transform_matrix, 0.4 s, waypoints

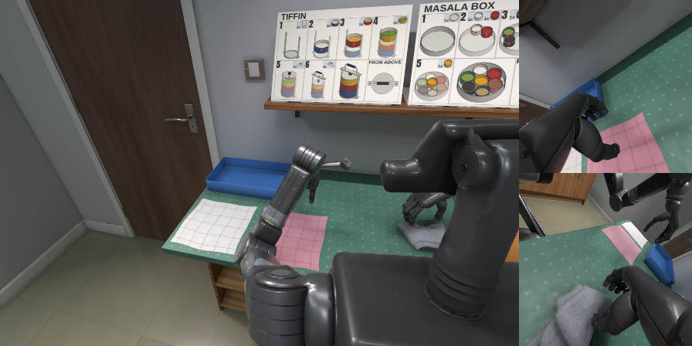R 510 -198 860, 1 -1 -100, -15 99 -1, 60, tips 15 9 124, 21 85 125, 4 84 125, -12 85 122, -28 87 109. L 550 158 932, 0 0 -100, -100 0 0, 60, tips 15 -9 124, 21 -84 126, 4 -84 125, -12 -85 122, -28 -87 109. Base. Camera -196 194 1509, 82 15 -55, 14 -99 -7
right matrix: -0.988 -0.153 0.005 0.510 -0.153 0.988 -0.009 -0.198 -0.004 -0.010 -1.000 0.860; gripper: 0.060; thumb: 0.015 0.009 0.124; index: 0.021 0.085 0.125; middle: 0.004 0.084 0.125; ring: -0.012 0.085 0.122; little: -0.028 0.087 0.109
left matrix: -0.002 -1.000 0.000 0.550 -1.000 0.002 0.002 0.158 -0.002 0.001 -1.000 0.932; gripper: 0.060; thumb: 0.015 -0.009 0.124; index: 0.021 -0.084 0.126; middle: 0.004 -0.084 0.125; ring: -0.012 -0.085 0.122; little: -0.028 -0.087 0.109
base: 0.000 0.000 0.000

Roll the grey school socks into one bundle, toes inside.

right matrix: -0.985 -0.167 0.045 0.508 -0.173 0.955 -0.242 -0.169 -0.002 -0.246 -0.969 0.839; gripper: 0.061; thumb: 0.015 0.009 0.125; index: 0.021 0.086 0.125
left matrix: -0.002 -1.000 0.000 0.550 -1.000 0.002 0.001 0.158 -0.001 0.000 -1.000 0.932; index: 0.021 -0.085 0.126; middle: 0.004 -0.084 0.126
